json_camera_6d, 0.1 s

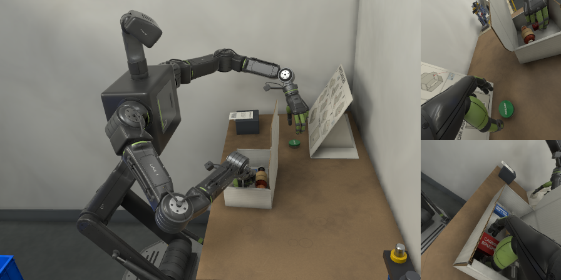R 116 194 1426, 10 87 48, 22 -49 84, 54, tips 15 12 124, 23 83 125, 7 80 125, -10 40 62, -21 39 56. L 364 -57 1660, 10 87 48, -29 -44 85, 70, tips 15 -4 125, 24 -89 126, 6 -89 125, -10 -40 66, -21 -39 60. Base. Camera 884, -11 -87 -48
{"right": {"position": [0.116, 0.194, 1.426], "rotation": [-0.970, -0.019, 0.243, 0.221, -0.492, 0.842], "gripper": 0.054, "thumb": [0.015, 0.012, 0.124], "index": [0.023, 0.083, 0.125], "middle": [0.007, 0.080, 0.125], "ring": [-0.010, 0.040, 0.062], "little": [-0.021, 0.039, 0.056]}, "left": {"position": [0.364, -0.057, 1.660], "rotation": [-0.953, 0.226, -0.203, -0.286, -0.439, 0.852], "gripper": 0.070, "thumb": [0.015, -0.004, 0.125], "index": [0.024, -0.089, 0.126], "middle": [0.006, -0.089, 0.125], "ring": [-0.010, -0.040, 0.066], "little": [-0.021, -0.039, 0.060]}, "base": [0.000, 0.000, 0.000]}

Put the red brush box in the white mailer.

{"right": {"position": [0.115, 0.194, 1.426], "rotation": [-0.970, -0.019, 0.243, 0.220, -0.492, 0.842], "gripper": 0.043, "thumb": [0.016, 0.022, 0.123], "index": [0.023, 0.078, 0.125], "middle": [0.007, 0.076, 0.125], "ring": [-0.010, 0.040, 0.064], "little": [-0.021, 0.039, 0.058]}, "left": {"position": [0.364, -0.057, 1.660], "rotation": [-0.953, 0.226, -0.203, -0.286, -0.440, 0.851], "gripper": 0.070, "thumb": [0.015, -0.004, 0.125], "index": [0.023, -0.089, 0.126], "middle": [0.006, -0.089, 0.125], "ring": [-0.010, -0.040, 0.066], "little": [-0.021, -0.039, 0.060]}, "base": [0.000, 0.000, 0.000]}
